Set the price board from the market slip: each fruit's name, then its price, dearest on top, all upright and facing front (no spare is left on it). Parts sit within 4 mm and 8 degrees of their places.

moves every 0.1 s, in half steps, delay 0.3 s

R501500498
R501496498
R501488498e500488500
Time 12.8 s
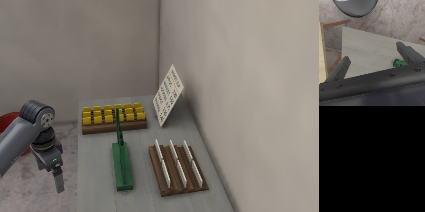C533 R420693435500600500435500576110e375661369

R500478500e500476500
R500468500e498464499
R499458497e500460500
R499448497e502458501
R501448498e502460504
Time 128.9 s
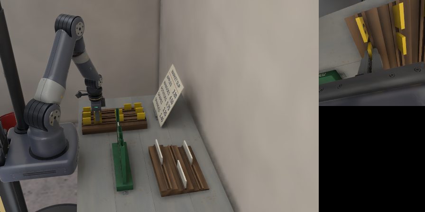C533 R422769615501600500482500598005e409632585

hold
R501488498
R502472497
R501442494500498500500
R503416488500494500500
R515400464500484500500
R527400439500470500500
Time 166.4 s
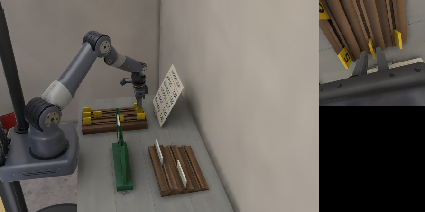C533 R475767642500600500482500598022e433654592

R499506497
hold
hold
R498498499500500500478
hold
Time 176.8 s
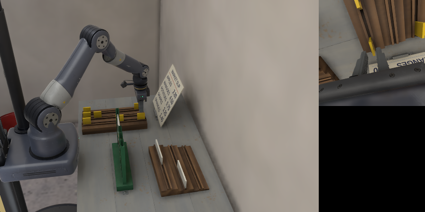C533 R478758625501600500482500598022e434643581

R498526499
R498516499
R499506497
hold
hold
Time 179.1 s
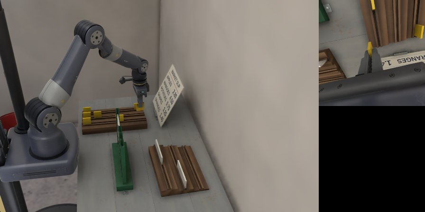C533 R476740612501600501464500593005e426629568

R486412396500458500500
R485420393497456501500
R485444386497452501500
R485472381497450501500
R486490380499450502500
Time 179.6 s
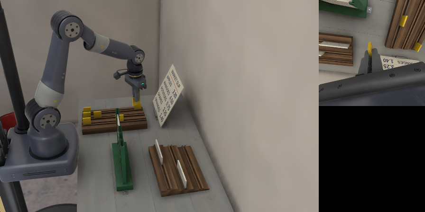C533 R472716584501600501431500573005e410615546

R485496381500452500500
R486500380498450499500
R485500379498450499500
R486500380497450501500
R486500380497450501500
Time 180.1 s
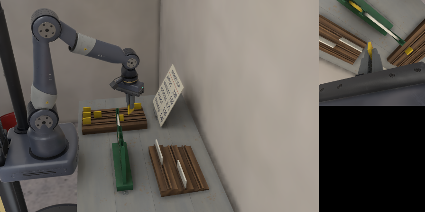C533 R468713552501600501406500534005e398611535

R488500385498452499500
R488500392498456499500
R492502425497470501500
R495502457497482501500
R500500481
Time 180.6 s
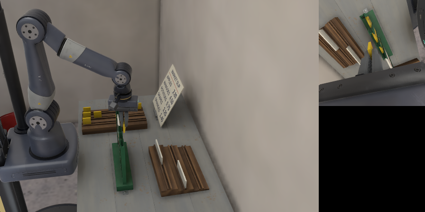C533 R464713522501600501400501490005e392611530

R500500493500498500500
hold
hold
hold
hold
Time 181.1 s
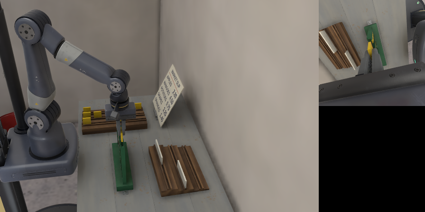C533 R464713516500600500402500482005e393611530

R502500501
hold
hold
R500500500
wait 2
R498510499
R498520499
R500526500
R500526500
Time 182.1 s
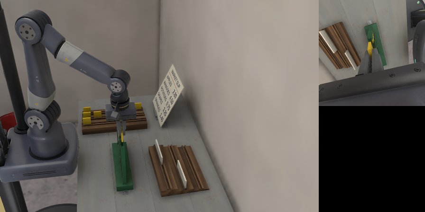C533 R464713516500600500402500482005e394611530

R500530500
R500540500
R500556500
R498566499
R498556499
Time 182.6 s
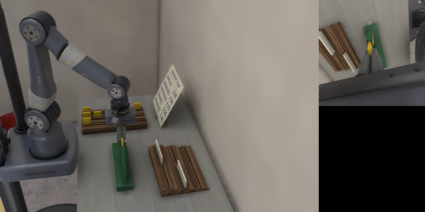C533 R464721516500600500402500482005e399612529

R500538500
R500524500
R500516500500500500517
R498508499
hold
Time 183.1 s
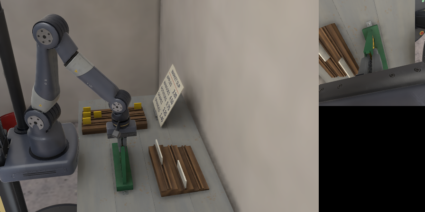C533 R464736516500600500402500482005e409614527

hold
hold
R500500500
hold
hold
hold
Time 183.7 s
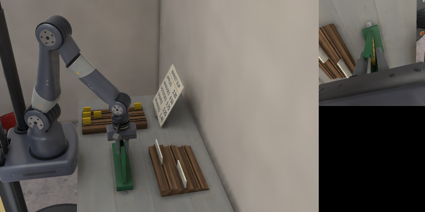C533 R464737516500600500402500482022e410614527

R498488499
R498470499
R500440500
R505418503
R516428519
R534452537
R555502556500498500500
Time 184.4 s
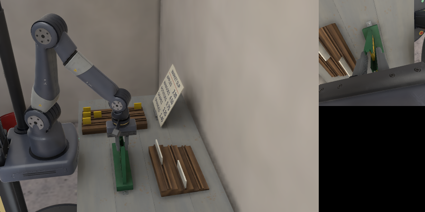C533 R464728516500600500402500482022e401612528

R568548569
R574580575
R571590576501498498500
R569594575
R569592572501498498500
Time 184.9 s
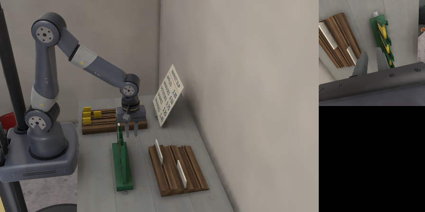C533 R479729532500600500402500481022e415616532

R567592571
R563586566501498498500
R545562549
R526538527
R511514509
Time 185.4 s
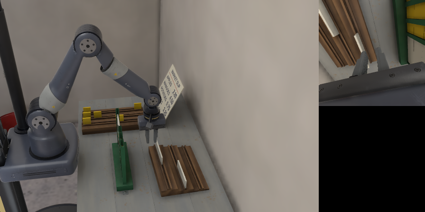C533 R498753551500600500402500480022e442632542

hold
hold
hold
hold
hold
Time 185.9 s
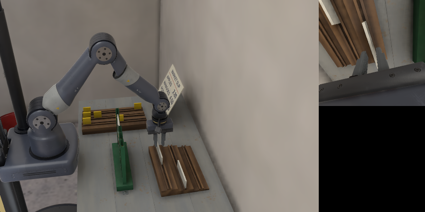C533 R502758555501600500402501479022e447636545

R497498498
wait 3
R498514499
R498530499
R498538499
R498536499
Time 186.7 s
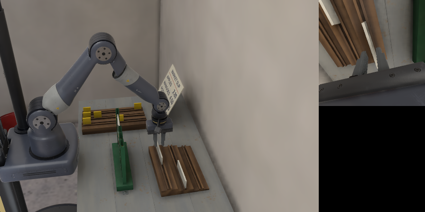C533 R501759555501600500402501479022e447636545

R498528499
R500518500
hold
hold
R498498499502500501478
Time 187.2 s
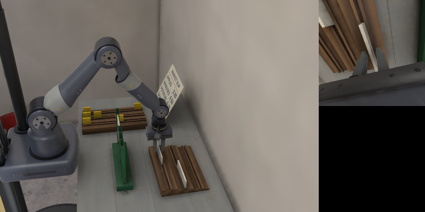C533 R501768555501600500402501479022e452641546

hold
R499500497500500500500
hold
hold
hold
